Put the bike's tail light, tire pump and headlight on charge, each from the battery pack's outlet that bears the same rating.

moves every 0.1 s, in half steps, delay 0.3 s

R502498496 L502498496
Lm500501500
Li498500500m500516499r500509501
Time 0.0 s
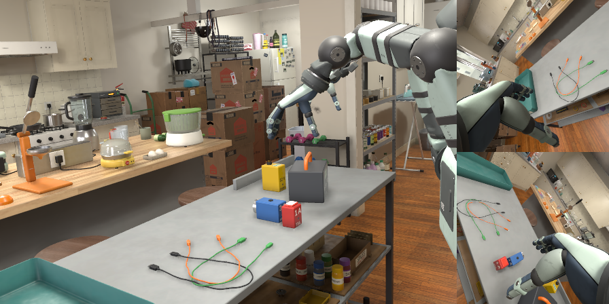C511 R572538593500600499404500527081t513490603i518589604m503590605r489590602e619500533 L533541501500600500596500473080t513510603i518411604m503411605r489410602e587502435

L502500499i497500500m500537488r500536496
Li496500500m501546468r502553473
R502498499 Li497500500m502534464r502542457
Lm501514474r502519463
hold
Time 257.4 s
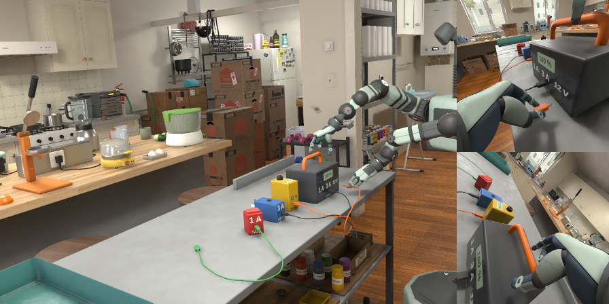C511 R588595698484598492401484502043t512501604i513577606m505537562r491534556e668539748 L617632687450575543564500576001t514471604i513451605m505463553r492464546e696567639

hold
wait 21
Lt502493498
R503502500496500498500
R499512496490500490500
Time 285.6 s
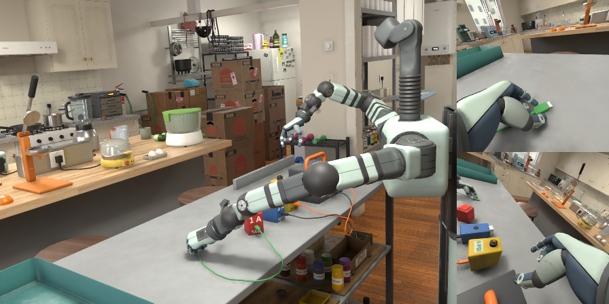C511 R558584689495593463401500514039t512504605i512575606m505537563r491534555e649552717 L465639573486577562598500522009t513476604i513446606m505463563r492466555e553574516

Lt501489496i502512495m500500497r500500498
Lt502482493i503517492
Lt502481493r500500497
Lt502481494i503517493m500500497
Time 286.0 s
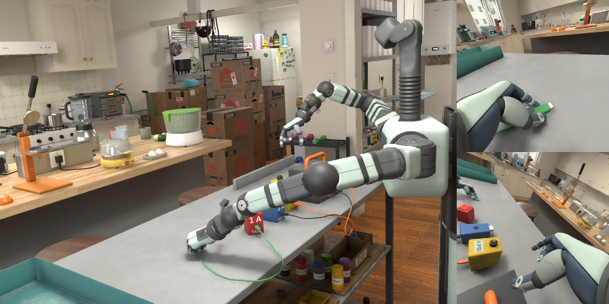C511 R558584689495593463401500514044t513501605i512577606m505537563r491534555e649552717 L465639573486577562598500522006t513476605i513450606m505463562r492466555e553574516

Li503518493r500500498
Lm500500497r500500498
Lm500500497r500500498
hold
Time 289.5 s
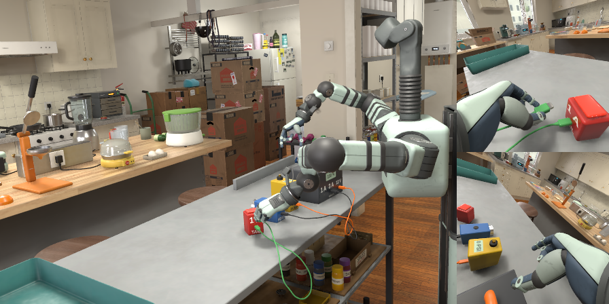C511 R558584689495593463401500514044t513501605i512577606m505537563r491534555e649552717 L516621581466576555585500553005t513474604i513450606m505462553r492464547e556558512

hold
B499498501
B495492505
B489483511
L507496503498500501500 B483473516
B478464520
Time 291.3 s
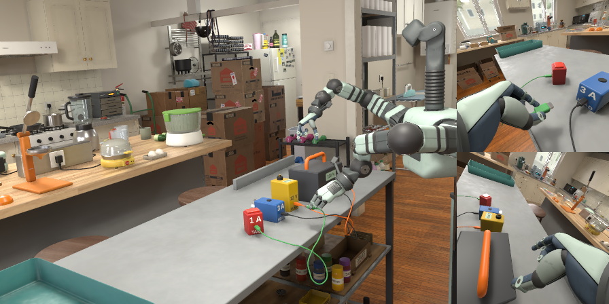C511 R581584718504593462400500490044t513501605i512577606m505537563r491534555e663551768 L567621603454577544570500572005t513474604i513450606m505462553r492464547e623558547

B493490506
hold
hold
hold
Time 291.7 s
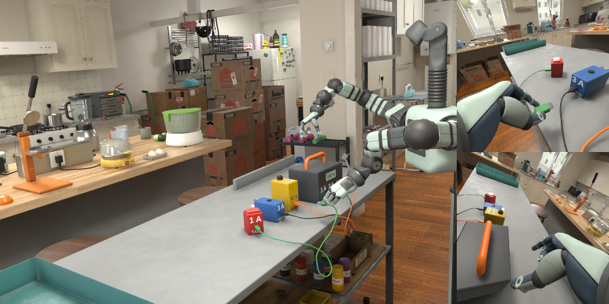C511 R585584724505593463401500485044t513501605i512577606m505537563r491534555e664551776 L576621609452577542566500575005t513474604i513450606m505462553r492464547e633558554

hold
hold
hold
hold
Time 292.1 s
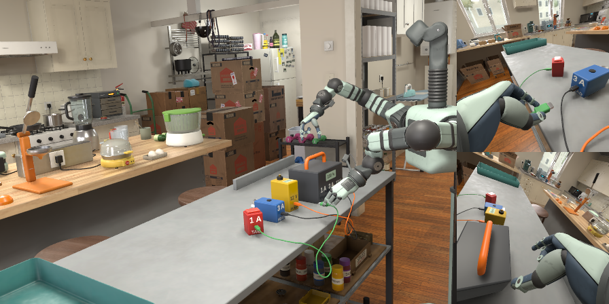C511 R584584723506593463401500485044t513501605i512577606m505537563r491534555e664552776 L575622608452577542566500575005t513474604i513450606m505462553r492464547e633558554

hold
hold
hold
L502498499 B499499501
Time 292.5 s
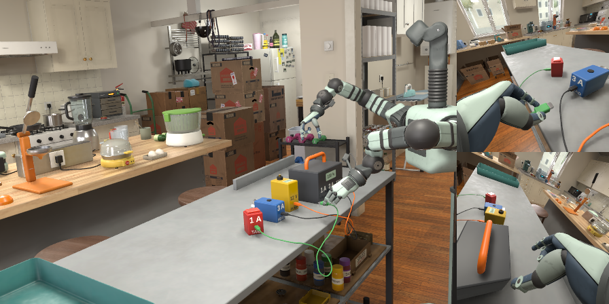C511 R585584724505593463401500485044t513501605i512577606m505537563r491534555e664552776 L576621608452577542566500575005t513474604i513450606m505462553r492464547e633558554

L498498497 B498498501
L496498498 B497498501
L496498498500502500500 B497497502
L495498496 B496497503
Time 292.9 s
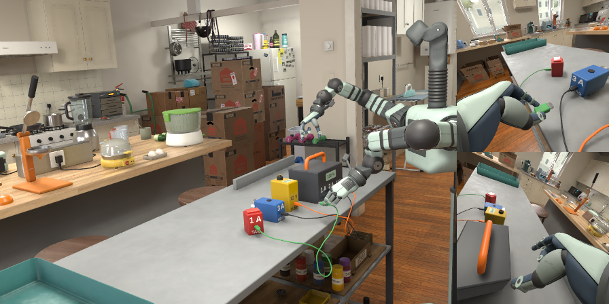C511 R585584724506593463401500485044t513501605i512577606m505537563r491534555e664552777 L575621608452577542566500575005t513474604i513450606m505462553r492464547e633558554

L491498494 B496496503
L489498495 B495495503
L488500494500502500500 B494495504
L486498495 B493494504
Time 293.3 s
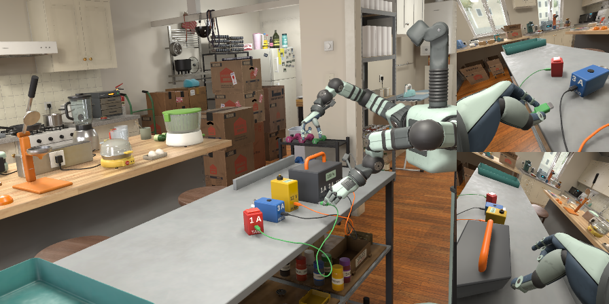C511 R586584724506593463401500485044t513501605i512577606m505537563r491534555e665552778 L575621608452577542566500575005t513474604i513450606m505462553r492464547e637558554

L487498492501502502500 B493494505
L485498493501502502500 B492493505
L483498493500502500500 B492493505
L483498493500502500500 B491492506
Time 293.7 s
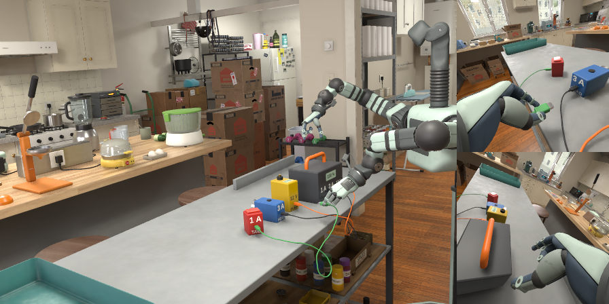C511 R588584726506593463401500483044t513501605i512577606m505537563r491534555e666552780 L575621608452577542566500575005t513474604i513450606m505462553r492464547e642559554

L480498492500502500500 B491492506
L480498492500504500500 B490491506
L479498491 B490491507
L479498491501502502500 B490490507
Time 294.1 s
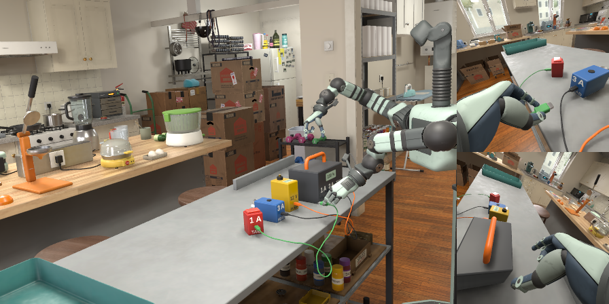C511 R590584727507593463402500482044t513501605i512577606m505537563r491534555e667552783 L575621608452577542566500575005t513474604i513450606m505462553r492464547e648560556

L477498492501504502500 B489490507
L476500490 B488490508
L476498490500502500500 B488490508
L476498490500504500500 B488489508
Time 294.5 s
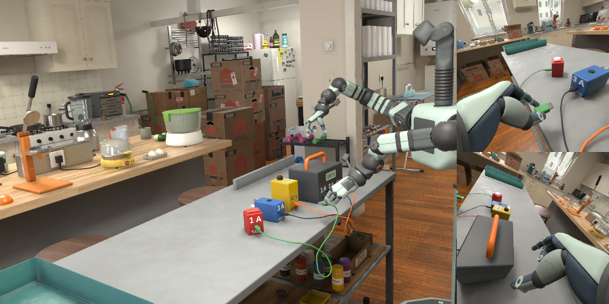C511 R593584729508593463402500480044t513501605i512577606m505537563r491534555e669552787 L575621608452577542566500575005t513474604i513450606m505462553r492464547e656561558

L473498490 B488489508
L472498488500502500500t503482494e495510504 B488489508
L473498490500504500500 B488489508
L475498489 B487488508
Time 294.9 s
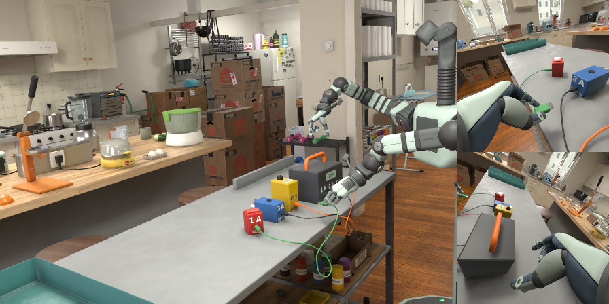C511 R596584731509593464403500477044t513501605i512577606m505537563r491534555e671552791 L575621608452577542566500575005t513474604i513450606m505462553r492464547e662561563

L473498490501504502500 B487488508
L473498490 B487489509
L473498490500502500500 B488489509
L472500488500504500500 B488489508
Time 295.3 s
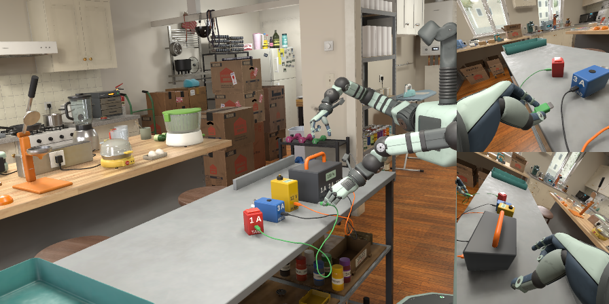C511 R600584734510593464403500475044t513501605i512577606m505537563r491534555e673552795 L575621608452577542566500575005t513474604i513450606m505462553r492464547e669562568

L472500488 B487489508
L473498490500502500500 B487488508
L476494490501502502500 B488488508
L474496492500504500500 B488489508
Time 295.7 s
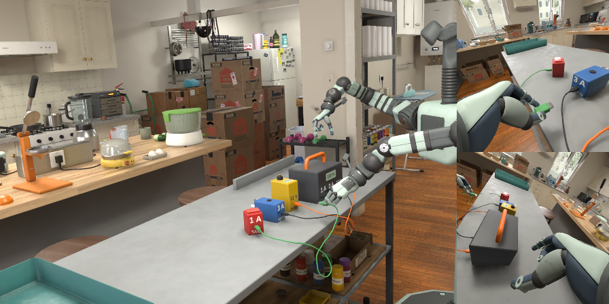C511 R602584736510593464404500472044t513501605i512577606m505537563r491534555e674552800 L575622607452577542566500575005t513474604i513450606m505462553r492464547e674563574

L473500490500504500500 B488490508
L476500488 B488490508
L477500489500502500500 B489490508
L479498491498502501500 B489490507
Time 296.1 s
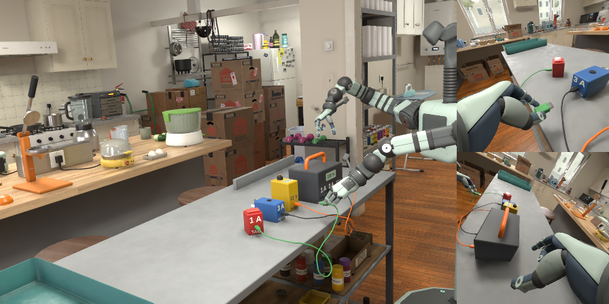C511 R606584739511593464405500470044t513501605i512577606m505537563r491534555e676552804 L575621607452577542566500575005t514474604i513450606m505462553r492464547e678563581

L477498492498502501500 B489490507
L479498491500502500500 B490491507
L480498492501502502500 B491491506
L481498491501502502500 B491492506
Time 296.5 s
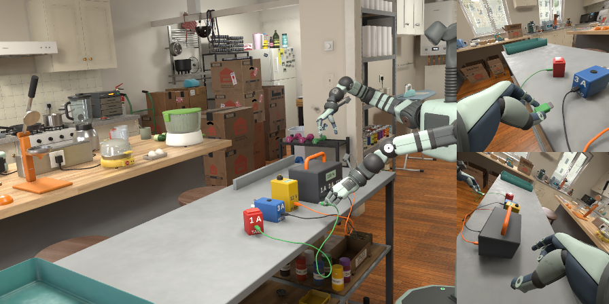C511 R609584742512593465405500468044t513501605i512577606m505537563r491534555e677552808 L576621607451577541565500576005t514474604i513450606m505462553r492464547e681564589

L483498493500504500500 B491492506
L484498492 B491493505
L485498493 B492493505
L488498494 B493494505
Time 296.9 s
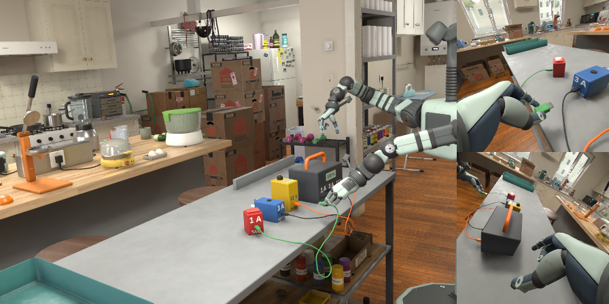C511 R611584744513593465406500466044t513501605i512577606m505537563r491534555e678552812 L575621607452577542566500575005t514474604i513450606m505462553r492464547e683565595

L488500494500502500500 B494494504
L488500494 B494495503
L491498494 B495495503
L493496497 B496496503
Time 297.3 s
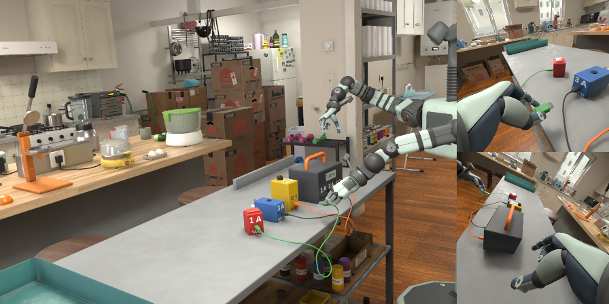C511 R613584746513593465407500465044t513501605i512577606m505537563r491534555e679552814 L576621607452577542565500576005t514474604i513450606m505462553r492464547e684566601

L495498496 B496497503
L495500496500502500500 B497497502
L498500497 B498498502
L499498498 B498498501
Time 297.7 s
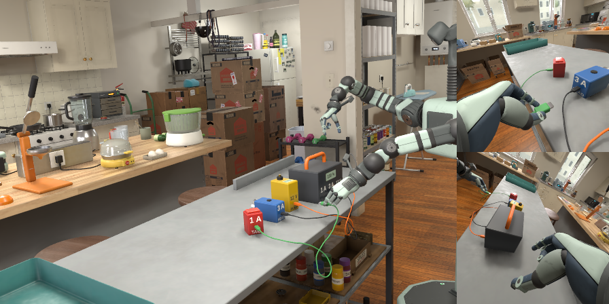C511 R614584747514593465407500464044t513501605i512577606m505537563r491534555e679552816 L575621607451577542565500576005t514474604i513450606m505462553r492464547e684566605

hold
hold
L503498498
hold
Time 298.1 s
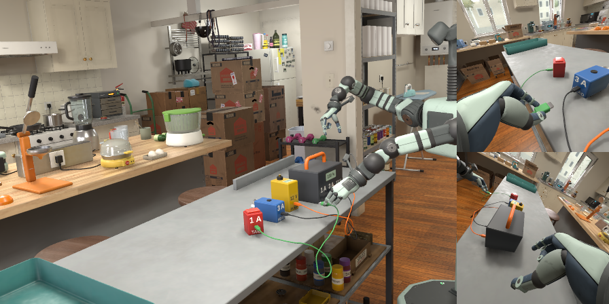C511 R614584747514593465407500463044t513501605i512577606m505537563r491534555e679552817 L575621607452577542566500576005t514474604i513450606m505462553r492464547e684567607

hold
hold
R497498490501502502500 L509498509
R492500476504504502500 L514500519
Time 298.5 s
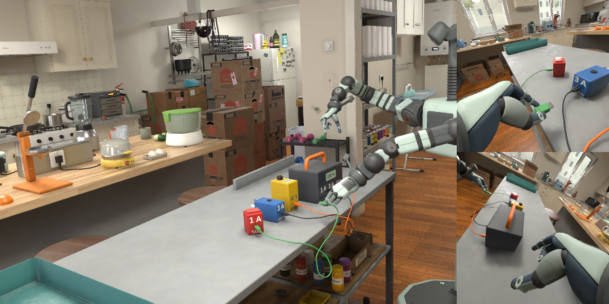C511 R614584747514593465407500463044t513501605i512577606m505537563r491534555e679552817 L575621607452577542565500576005t514474604i513450606m505462553r492464547e684567607

R483502456507508503500 L521504536
R473504438508512501500 L528506552500502500500
R465506421510516503500 L534508564
R461506412511518505500 L540510572499502498500
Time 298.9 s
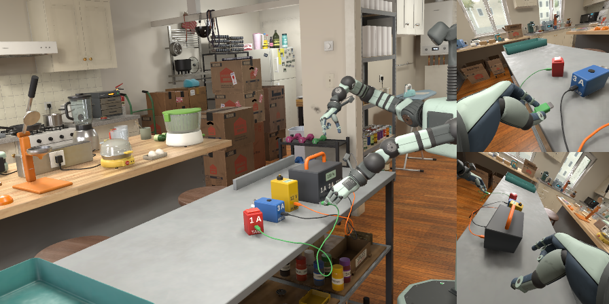C511 R612584744512593467406500466044t513501605i512577606m505537563r491534555e676547813 L577622610451577542565500576005t514474604i513450606m505462553r492464547e686566605

R459504409512520506500 L542510578
R459506409513520508500 L542508578
R460506411513518511500 L542508578500502500500
R461506409512518513500 L542508578
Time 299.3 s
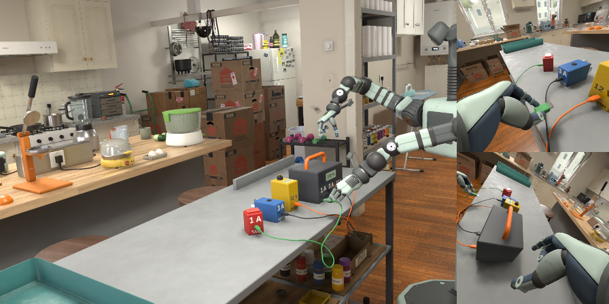C511 R604586727507596473403501477044t513501605i512577606m505537563r491534555e665533796 L584624625452577542566500575005t514474604i513450606m505462553r492464547e688564603

R461506409511520515500e462486372 L542510578497502500500e485508516
R460508411512520516500e468498367 L540510579
R462512417511518515500 L534512574
R465516424509514513500 L526514567
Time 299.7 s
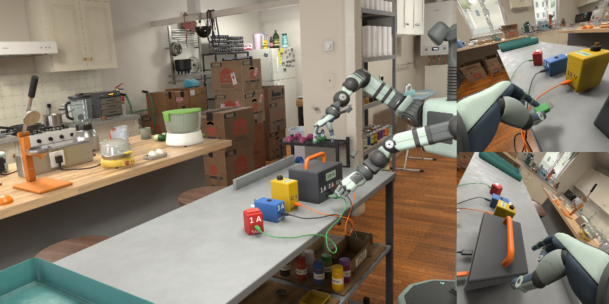C511 R593587705495598483400494494044t513501605i512577606m505537563r491534555e656526769 L594626644453578542567501574005t514474604i513450606m505462553r492464547e686564605

R472520441507510510500 L515516555
R479522458505508506500 L505516541t501483494i503519492
R486520478 L498512524498500501500
R493514490 L497510512
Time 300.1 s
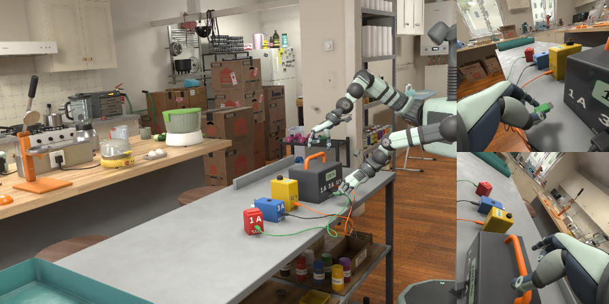C511 R584591689485599492401485504044t513501605i512577606m505537563r491534555e653529744 L600630658453578542567501574005t514474604i513450606m505462553r492464547e681565611

R499506498 L499504506
R503500500 Lt506483494
hold
Lt508483494i498519491
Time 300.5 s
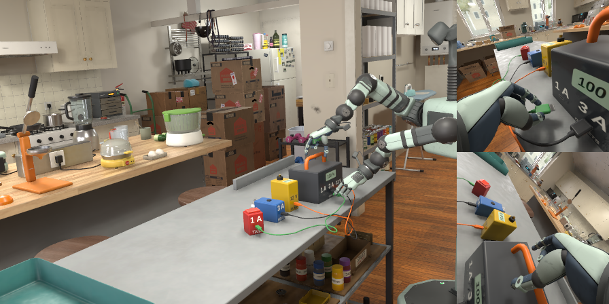C511 R581594685484598493401484506044t513501605i512577606m505537563r491534555e652532739 L599632662453578541567502574004t510473604i519451606m505462553r492464547e679567614

hold
hold
R501498502 L501498502i503517493
hold
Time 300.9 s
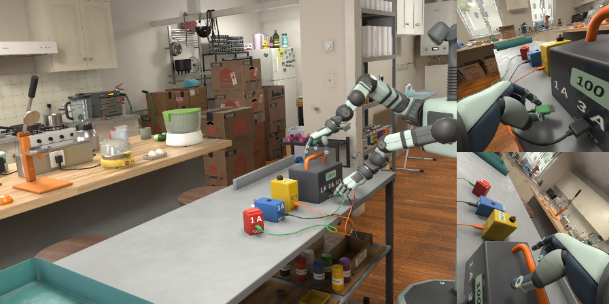C511 R581594685483598493401484506044t513501605i512577606m505537563r491534555e652532739 L599632662453578541567502574005t513474604i513451605m505462553r492464547e679567614

R502498503 L502498503
hold
hold
hold
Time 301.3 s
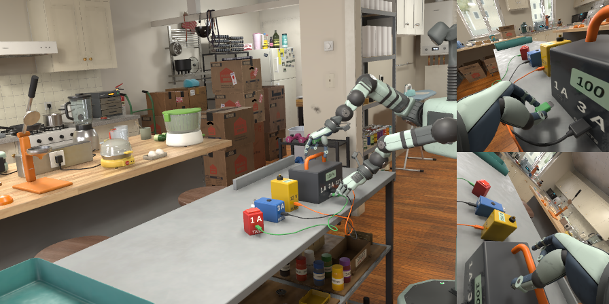C511 R581594686483598493401484506044t513501605i512577606m505537563r491534555e652532739 L599632662453578541567502574005t516475604i515451606m505462553r492464547e679567614

hold
R502500499497500500500
R499508496493500493500
R496518491487500485500
R493528487483500480500 L500498500
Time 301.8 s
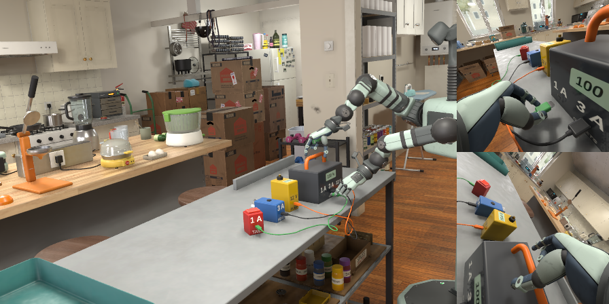C511 R581594686483598493401484506044t513501605i512577606m505537563r491534555e652532739 L599632662453578541567502574005t516475604i516451606m505462553r492464547e679567614

R493534487482500478500 L497500500499502498500
R499534491488500487500 L494502499498502497500
R504528495i501496501 L489502498495504496500
R508534497 L485504496494504495500
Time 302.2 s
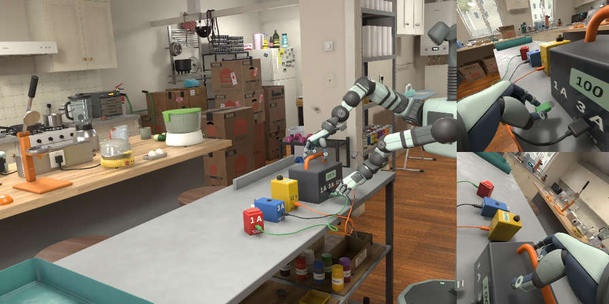C511 R580600683497598481400498507046t513501605i512581605m505537563r491534555e649537740 L598632662453578541568502573005t516475604i516451606m505462553r492464547e679567614

R508540497i502496500 L483508497495502494500
L486506501
Ri502496500 L488504504
Ri502496501 L491502504
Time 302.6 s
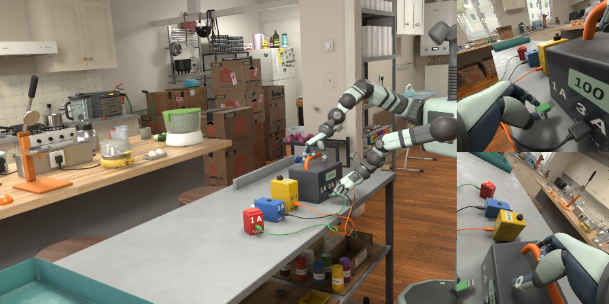C511 R579600683495598479400497508045t513501605i512579605m505537560r491534555e648538741 L596633662457581540569502572005t516475604i516451606m505462553r492464547e678566617

Ri502496501 L492500503500502500500
Rm501500505 L492500503
Ri502495501
Rm500500506 L498500501t500481493i501518492
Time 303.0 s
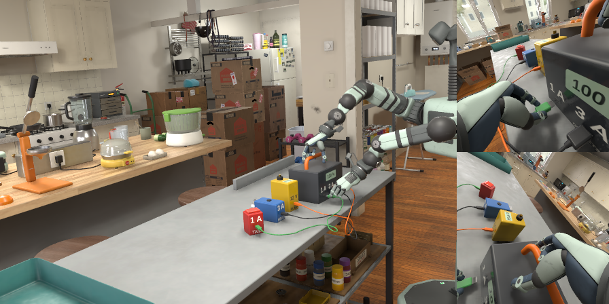C511 R579600683495598479400496508045t513501605i512579605m505537559r491534555e648538740 L594633663458582539570502572005t516475604i516451606m505462553r492464547e677567619

hold
Rm500500507
hold
Ri502494501m500501507 Lt503482494
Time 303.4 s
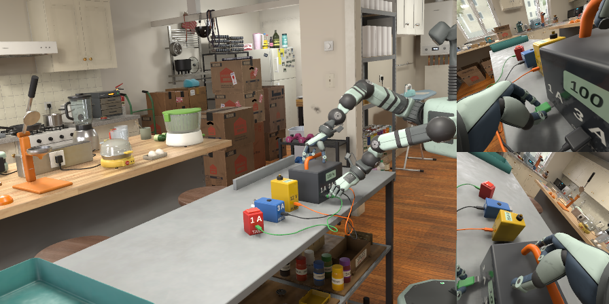C511 R579600683495598479400496508044t513501605i512579605m505536560r491534555e648538740 L593633663458582539570502571005t515475604i516451606m505462553r492464547e676567619

Rm500501508
hold
Ri503493501
L496502498
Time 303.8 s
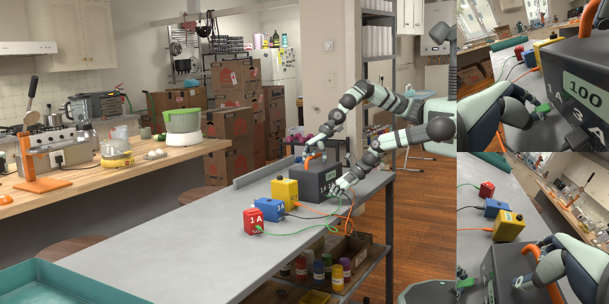C511 R579600683495598479400496508044t513501605i512579605m506536561r491534555e648538740 L593633663458582539570502571005t514474604i516451606m505462553r492464547e676567619

L496504498t504481493
Ri503492501m499502507
L497502500
hold
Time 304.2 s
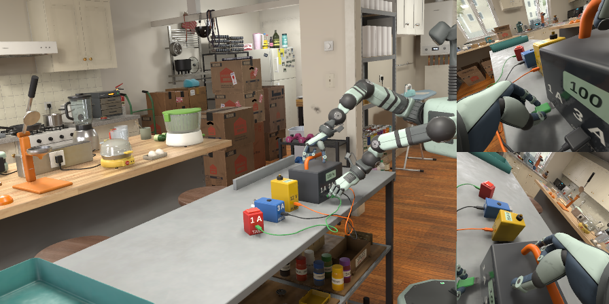C511 R579600683495598480400496508044t513501605i512579605m506535561r491534555e648538740 L593633663458582539570502571005t514474604i516451606m505462553r492464547e676567619

hold
Ri502491501m500503507 L499500498503494498500
L497498500505488496500
L498500501506484495500t504482494
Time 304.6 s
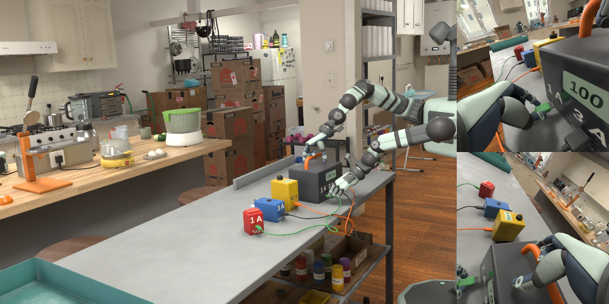C511 R579600683495598480400496508044t513501605i513579605m505535561r491534555e648538740 L593634663458582539570502571005t515474604i516451606m505462553r492464547e676567620

L498500501508484497500
Ri503490501m500503508 L497500500505490496500
hold
hold
